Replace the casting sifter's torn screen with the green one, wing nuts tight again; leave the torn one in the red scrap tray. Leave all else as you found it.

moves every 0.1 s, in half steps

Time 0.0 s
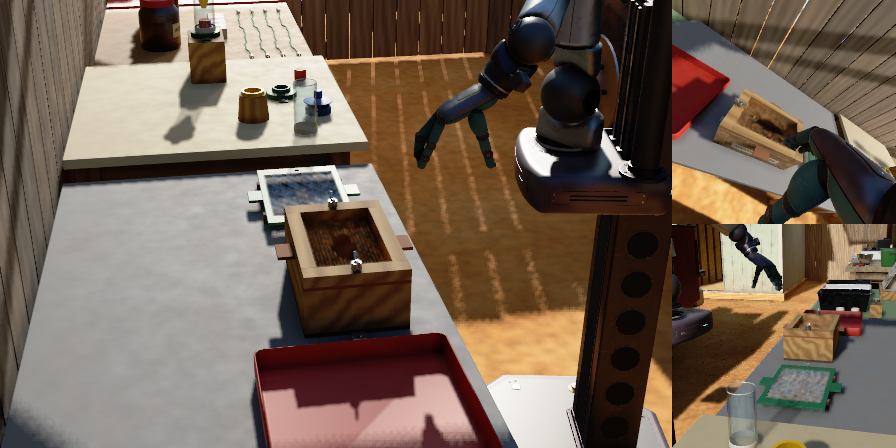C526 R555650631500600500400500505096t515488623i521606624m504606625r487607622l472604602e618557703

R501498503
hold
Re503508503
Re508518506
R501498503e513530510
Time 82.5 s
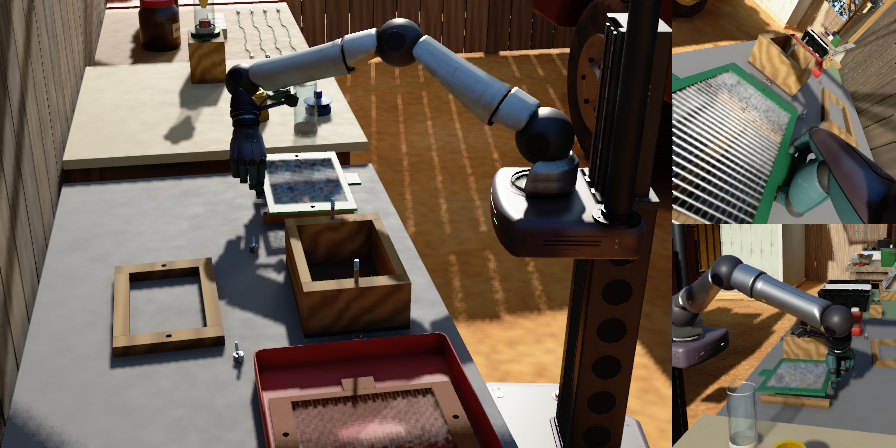C526 R462700718500600500515500401014t515526622i516564623m506546577r490541557l479541552e538625731

R518392423493502495500
R520390413493502495500
R522398405495502496500
R525420391495500496500
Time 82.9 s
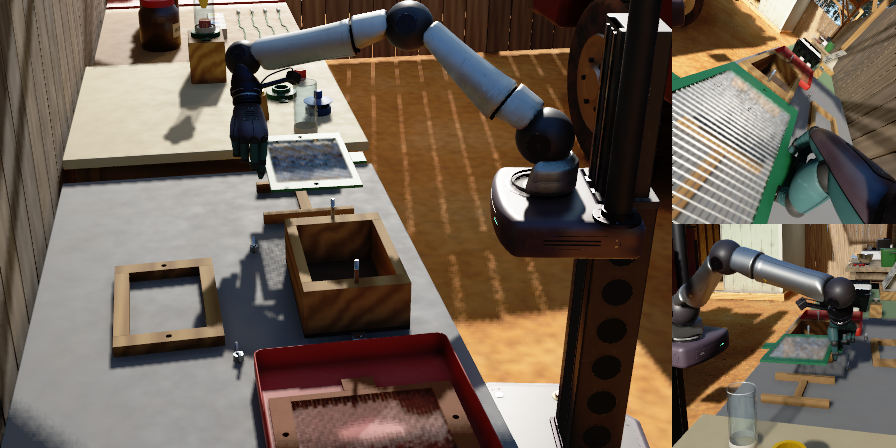C526 R465684705501600496514496401014t515527622i516564623m506546577r490541557l479541552e542614725

R528444380
R530470368
R532486360
R533494356
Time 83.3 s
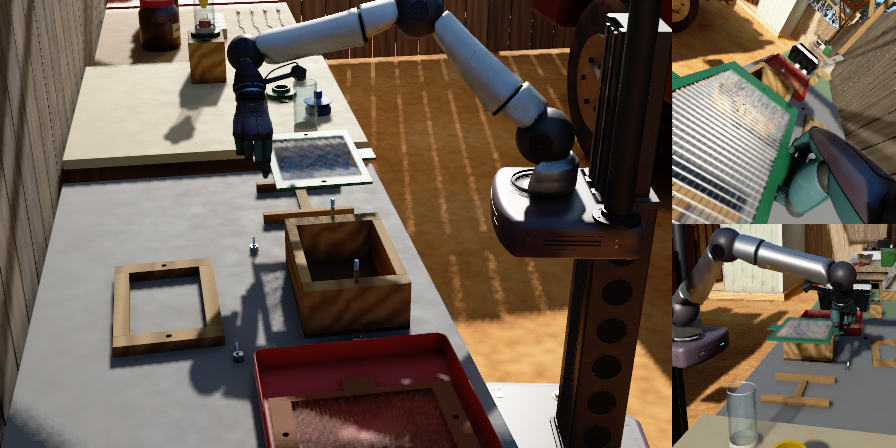C526 R469677685503600495514495401014t515527622i516564623m506546578r490541557l479541552e546607718

R533498356
R534498354
R534498354
R534498354
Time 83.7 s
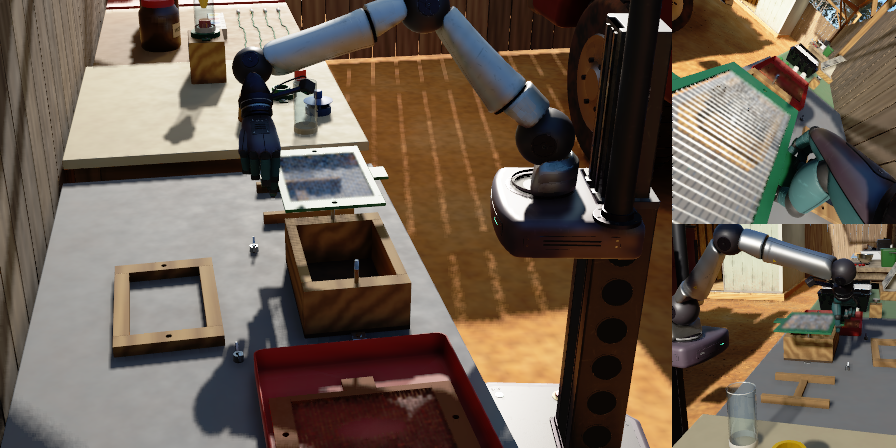C526 R474677661503600495514495401014t515527622i516564623m506546578r490541557l479541552e547602710

R533498356
R532498360
R530500370e496498440
R527502388
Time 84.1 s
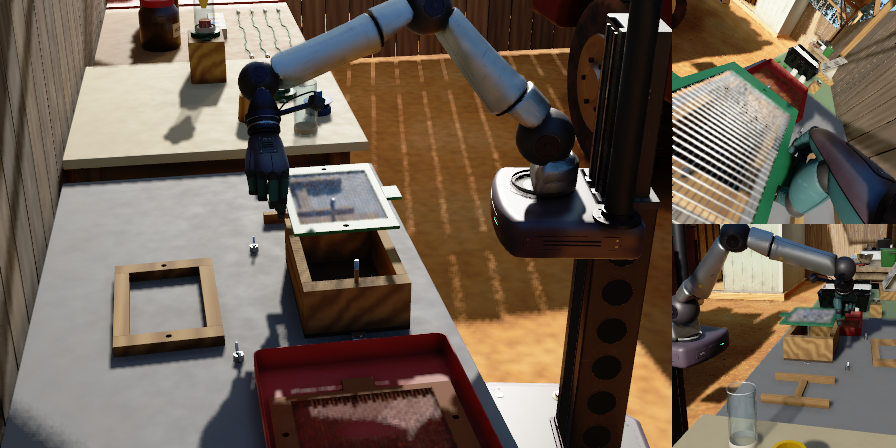C526 R479677639503600495514495401014t515527622i516564623m506546578r490541557l479541552e547601701

R522506410
R518510430
R514510445
R508506464
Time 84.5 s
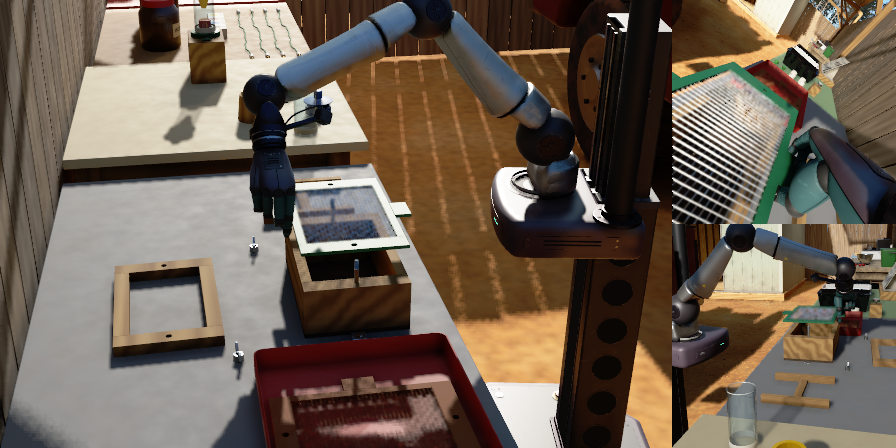C526 R481679626503600495514495401014t515527622i516564623m506546578r490541557l479541552e546602695

R506502481
hold
hold
hold
hold
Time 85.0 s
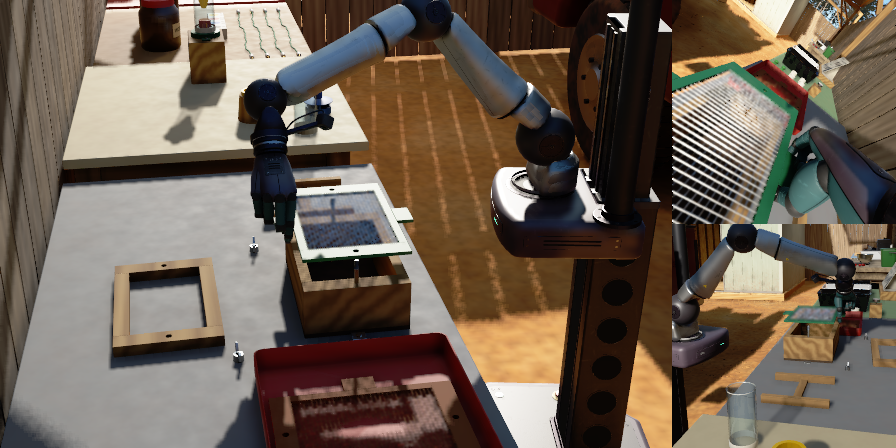C526 R482680623502600495514495401014t515527622i516564623m506546578r490541557l479541552e546602693

hold
R503498503
hold
hold
R503496503
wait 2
R503508503
R502518505
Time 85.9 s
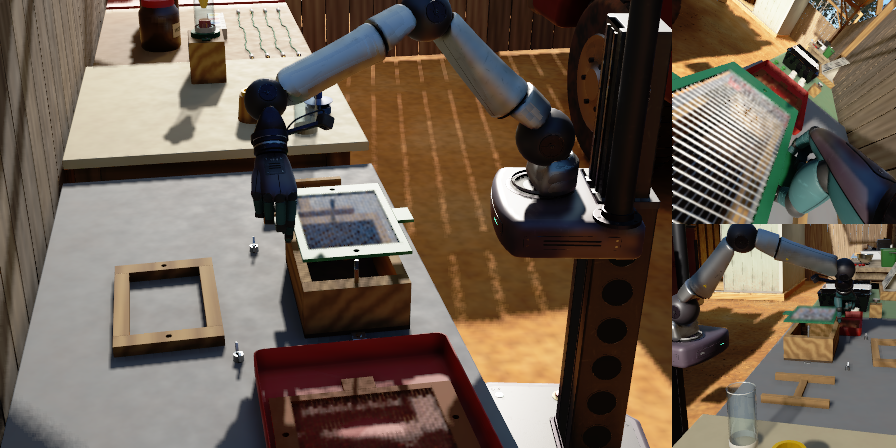C526 R482680623502600495514495401014t515527622i516564623m506546578r490541557l479540552e546602694

R504526506
R502526505
R503518503
hold
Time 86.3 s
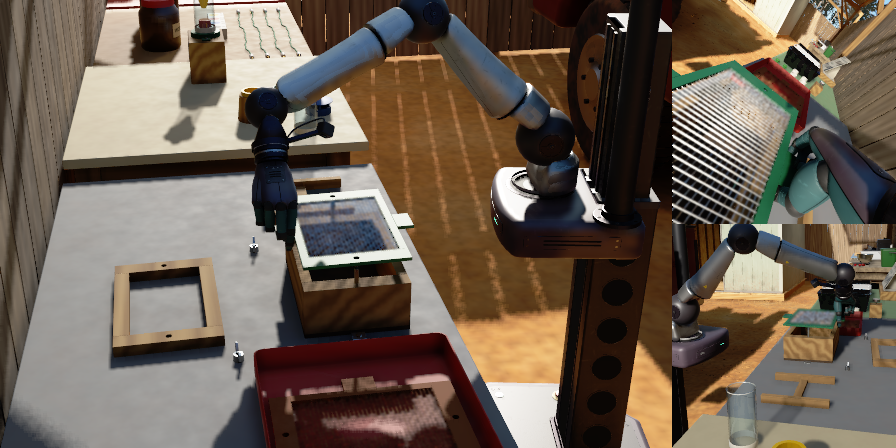C526 R482684623502600495514495401014t515527622i516564623m506546578r490541557l479541552e545603694

hold
hold
hold
R504516502t502516496i502484495m500500502
R504532502t499500500i500499500m500501501
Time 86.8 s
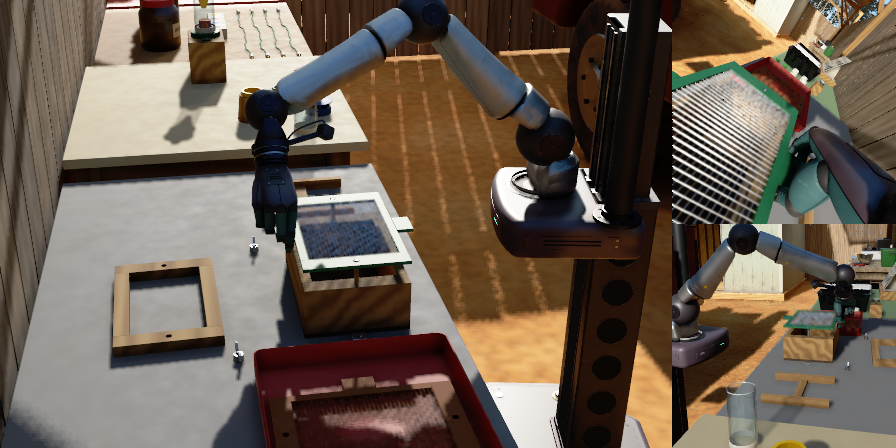C526 R482685623502600495514495401014t515526622i516564623m506546577r490541557l479540552e545604694

R504548502498500499500t500498500i500502500
R502548501t500497500i500503500
R502534501t501491501i500510501m500499500r500500502l500500502
Rt500480501i499523501m500498499r500500504l501498503
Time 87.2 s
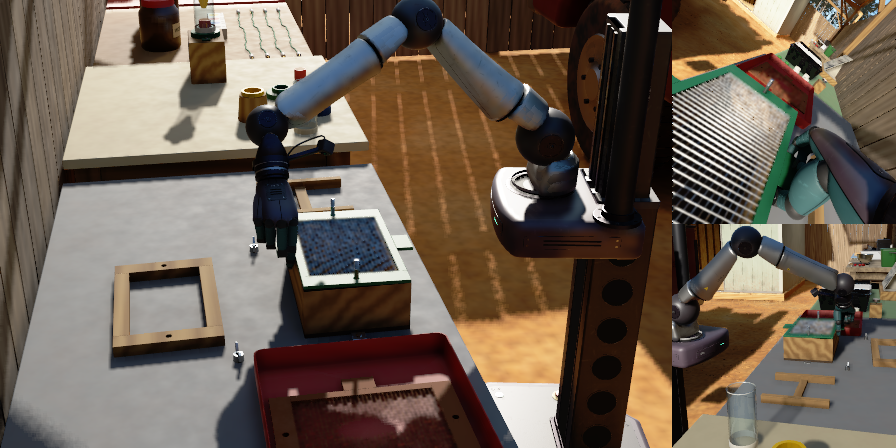C526 R482693623503600494514494401024t515520623i516570624m506547578r491541558l479540553e542606695

R502504501t500480501i499521501m500497497r500499503l500499505
Rt500490500i499511500
Rt501499500r500500502l500500503
Rt500502500i500499500r500500502
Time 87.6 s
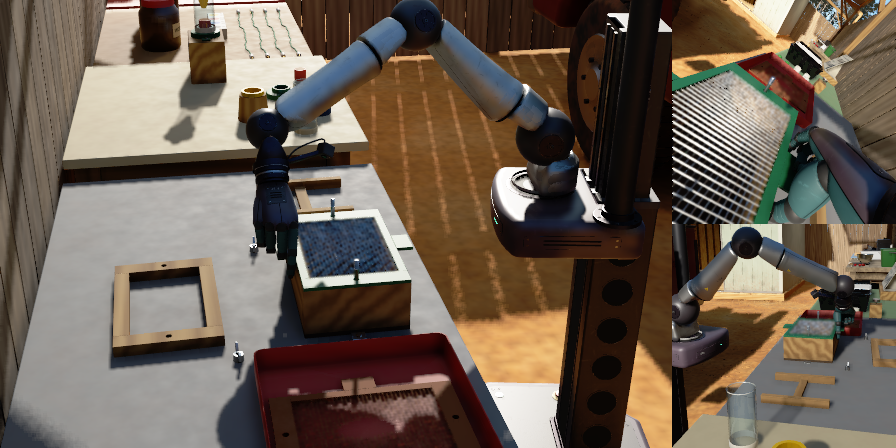C526 R482693623503600494514494401049t515503624i515590625m506544575r491540562l479539558e542607694

Rl500500502
R503496503r499500502
R503482503
R502464501r500500502
R502440501r500500502l501500500
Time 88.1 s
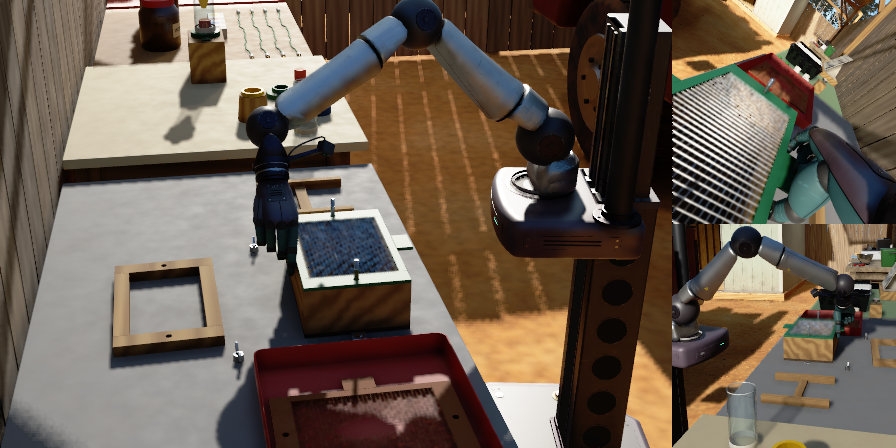C526 R482692623503600494514494401048t515504624i515589625m506544575r490540565l478539560e542606695

R502426501
R504428502
R501440503
R502460501
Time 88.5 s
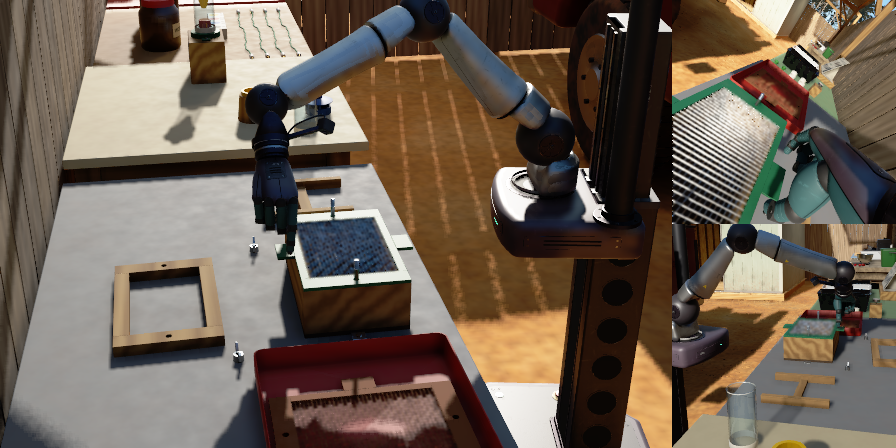C526 R482681623503600494514494401048t515504624i515589625m506544575r490540566l479539560e546602695

hold
hold
hold
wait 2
Rt500498501i501503501m500500504
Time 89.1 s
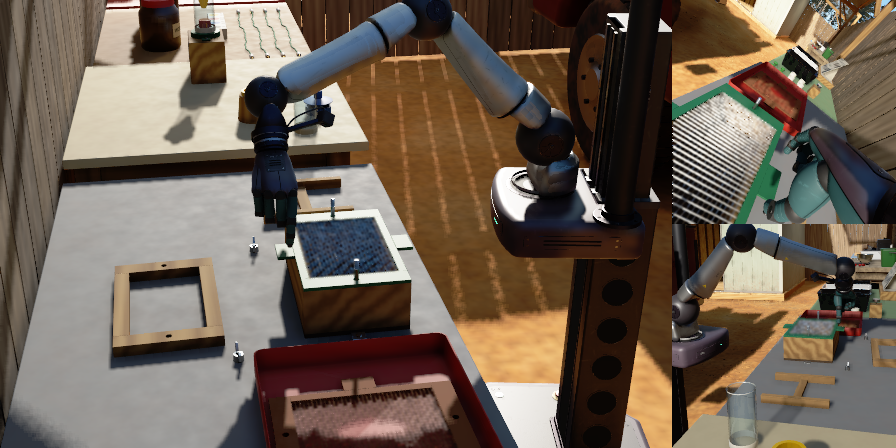C526 R482678623503600494514494401048t515504624i515589625m506544575r490540566l479539560e546602694

Rt500493501i503508501m499503521
Rt500488500i506510500m499525541
Rt500487498i506512498m501548541
Ri503508498m501556525
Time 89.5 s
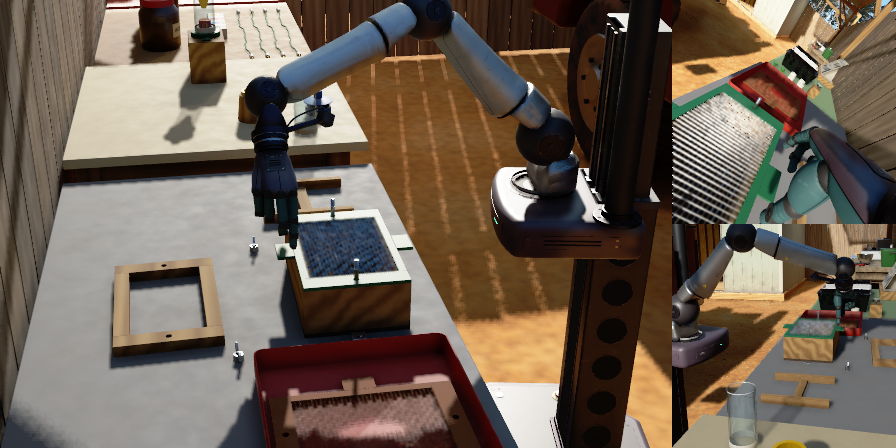C526 R482678623503600494514494401077t515492624i521601625m505568618r490540566l479539560e546602694

Ri503505499
Rm501517501
hold
Rm500502500
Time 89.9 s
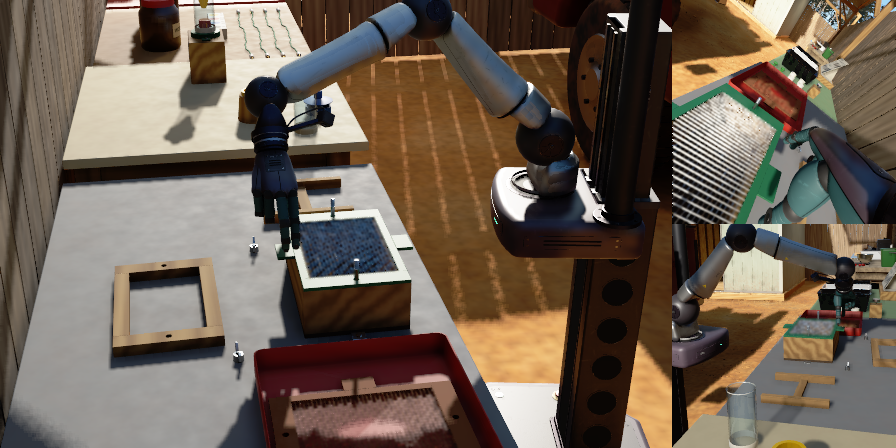C526 R482678623503600494514494401096t515488623i524606624m507605626r490540566l479539560e546602694

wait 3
R501480503t500515502i500488501m500491500
R501464503500502500500t500518502i500485501m500488500
R495452502500510500500t500515501i500487500m500489500
R491456501500518500500t500511500i500489500m500489500
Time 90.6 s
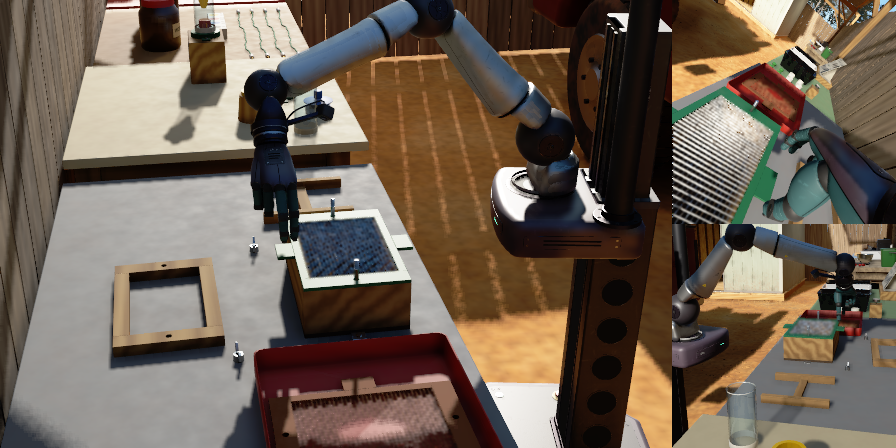C526 R482674623503600494513494401074t515505625i524591625m506595626r490540566l479539560e548601694

R479468498501532498500t500505500i500495500m500488500
R468482498503544499500t500505500i500495500m500490500
R458492496503556499500i500496500m500495500
R455498494503562499500t500504500i500497500
